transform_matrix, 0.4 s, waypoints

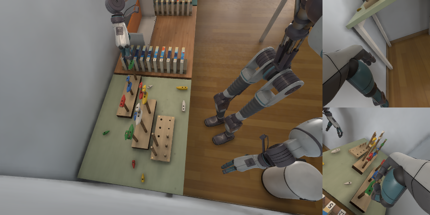R 656 -289 987, 1 7 -100, 25 97 7, 0, tips 24 42 133, 27 69 135, 9 55 79. L 250 382 653, 0 0 -100, -100 0 0, 119, tips 21 14 152, 30 -130 154, 6 -130 154. Base. Camera 618 406 1627, -6 -46 -89, -96 27 -8
right matrix: -0.969 0.245 0.007 0.656 0.245 0.967 0.072 -0.289 0.010 0.071 -0.997 0.987; gripper: 0.000; thumb: 0.024 0.042 0.133; index: 0.027 0.069 0.135; middle: 0.009 0.055 0.079
left matrix: 0.000 -1.000 0.001 0.250 -1.000 0.000 0.000 0.382 0.000 -0.001 -1.000 0.653; gripper: 0.119; thumb: 0.021 0.014 0.152; index: 0.030 -0.130 0.154; middle: 0.006 -0.130 0.154
base: 0.000 0.000 0.000

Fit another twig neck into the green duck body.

right matrix: -0.969 0.246 0.009 0.658 0.246 0.967 0.063 -0.295 0.007 0.064 -0.998 0.980; thumb: 0.025 0.046 0.131; index: 0.028 0.065 0.133
left matrix: 0.000 -1.000 0.000 0.249 -1.000 0.000 0.000 0.382 0.000 0.000 -1.000 0.652; thumb: 0.021 0.013 0.152
